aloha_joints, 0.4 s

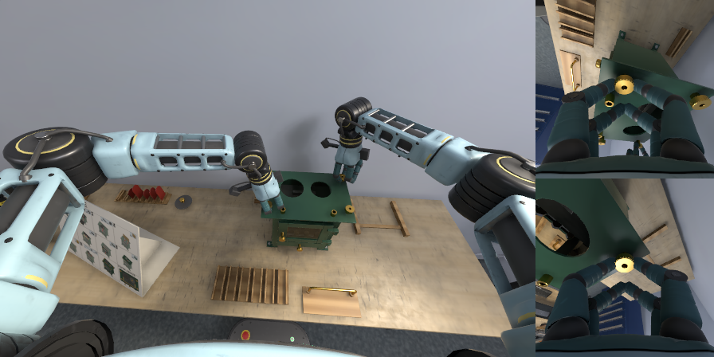R joints 83 28 -90 64 -99 98 -107, 554 -232 300, -16 -21 -97, 80 -60 0, 16, tips 19 -16 130, 19 16 131, -19 5 126, -19 -5 126. L joints 88 29 -99 104 -95 66 92, 446 7 299, 7 -25 -97, 96 28 0, 16, tips 18 16 130, 19 -17 131, -19 -5 126, -19 5 127. Torso joints 849. Base. Camera 132 5 785, 64 4 -77, 6 -100 0
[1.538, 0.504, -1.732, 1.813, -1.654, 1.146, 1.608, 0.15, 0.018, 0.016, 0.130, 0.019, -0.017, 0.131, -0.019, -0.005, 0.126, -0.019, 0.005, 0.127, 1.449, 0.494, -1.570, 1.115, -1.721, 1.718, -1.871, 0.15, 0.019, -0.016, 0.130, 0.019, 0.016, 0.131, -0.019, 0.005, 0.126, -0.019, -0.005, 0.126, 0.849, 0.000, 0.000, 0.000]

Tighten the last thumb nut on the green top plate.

[1.495, 0.429, -1.674, 1.633, -1.418, 1.324, 0.437, 0.01, 0.018, -0.012, 0.115, 0.019, 0.025, 0.103, -0.019, 0.023, 0.106, -0.019, -0.023, 0.106, 1.395, 0.506, -1.455, 1.016, -1.571, 1.728, -0.965, 0.01, 0.018, 0.010, 0.116, 0.019, -0.021, 0.105, -0.019, -0.020, 0.107, -0.019, 0.020, 0.107, 0.850, 0.000, 0.000, 0.000]
